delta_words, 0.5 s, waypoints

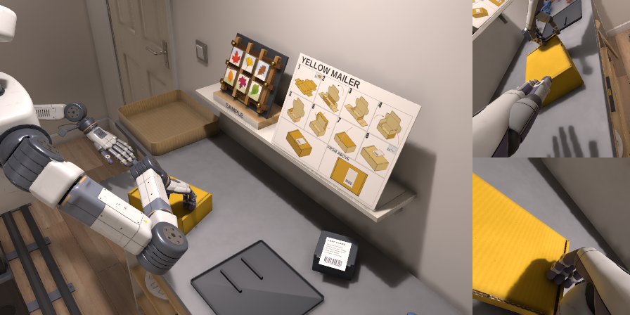R -202 988 1101, 2 99 -13, 71 7 70, 53, tips 15 13 124, 21 81 125, 4 81 125, -12 81 122, -28 83 110. L -482 977 1339, 8 100 -4, -90 9 43, 30, tips 55 -104 75, 27 -144 97, 4 -153 102, -18 -145 97, -40 -123 85. Base. Camera 1899, 0 58 81, 100 1 0

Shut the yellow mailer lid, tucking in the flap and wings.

R right 3 up 20 near 2 tipnear 1 tipleft 1 open 3t500501500i502506501m500500499r500500500l500500500 L right 13 up 2 away 5 tipaway 0 close 1t500500500i500500500r500500500l499500499 B500500500
